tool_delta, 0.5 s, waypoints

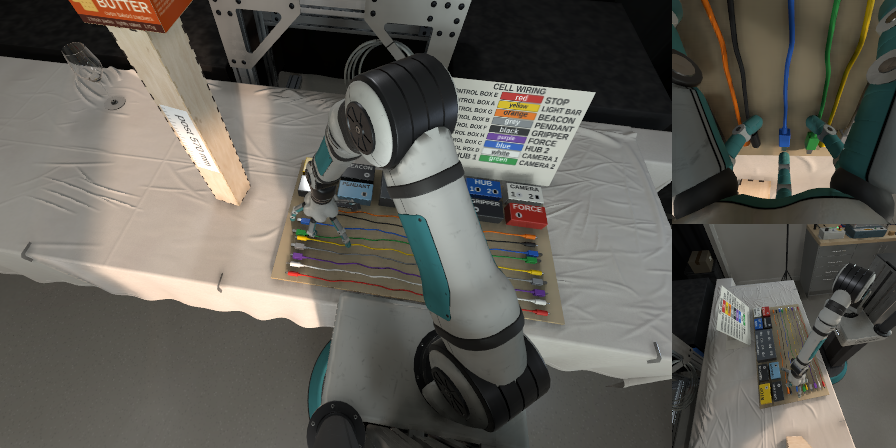R -48 840 454, -7 100 1, -88 -6 -48, 145, tips 0 -118 127, 111 -36 130, 22 30 147, -50 70 146, -35 -11 147. Base. Camera 869, 0 88 47, 100 0 0

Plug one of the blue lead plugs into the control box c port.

R500500494500500500501t500500500i500500500m501500500r500500500l499500500 B500500500
